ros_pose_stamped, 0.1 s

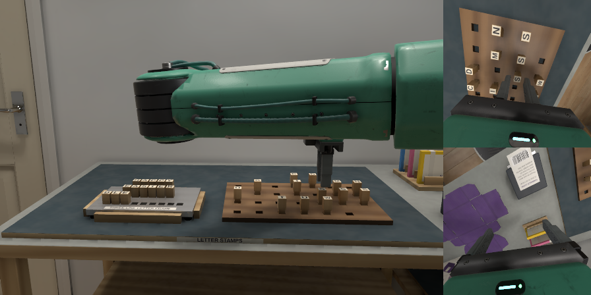R 574 64 246, 0 0 -100, 0 100 0, 110. L 436 439 79, 1 -1 -100, -97 -24 -1, 29. Base. Camera -357 418 320, 93 30 -22, 30 -95 -1
right_pose: {position: {x: 0.5742, y: 0.0642, z: 0.2463}, orientation: {x: 0.000, y: -1.000, z: 0.001, w: 0.001}}
right_gripper: {position: 0.1100}
left_pose: {position: {x: 0.4360, y: 0.4390, z: 0.0792}, orientation: {x: 0.789, y: -0.615, z: 0.007, w: 0.000}}
left_gripper: {position: 0.0289}
base: {forward: 0.0000, left: 0.0000, turn_left: 0.000}

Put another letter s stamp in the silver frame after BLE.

right_pose: {position: {x: 0.5742, y: 0.0642, z: 0.2462}, orientation: {x: 0.000, y: -1.000, z: 0.002, w: 0.001}}
left_pose: {position: {x: 0.4356, y: 0.4396, z: 0.0680}, orientation: {x: 0.788, y: -0.615, z: 0.007, w: 0.000}}
